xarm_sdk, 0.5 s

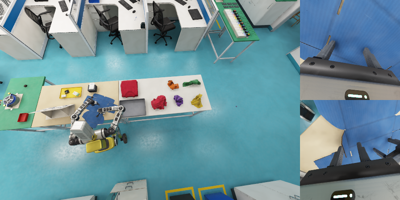R 387 -65 88, 17 25 -95, 53 79 30, 40. L 568 39 15, 1 0 -100, -31 -95 0, 83. Base. Camera -150 -611 1682, 32 -13 -94, -28 -96 4
right.set_servo_cartesian([387.5, -65.4, 88.0, 162.6, 0.3, 146.2])
right.set_gripper_position(311)
left.set_servo_cartesian([567.7, 39.1, 14.8, -180.0, -0.7, -18.2])
left.set_gripper_position(644)
base.move(0.0, 0.0, 0.0)

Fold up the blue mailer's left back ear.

right.set_servo_cartesian([418.2, -20.8, 66.9, 151.1, -0.1, 146.2])
right.set_gripper_position(307)
left.set_servo_cartesian([566.9, 39.1, -1.1, -180.0, -0.1, -18.0])
left.set_gripper_position(649)
base.move(-0.1, 0.1, 0.0)
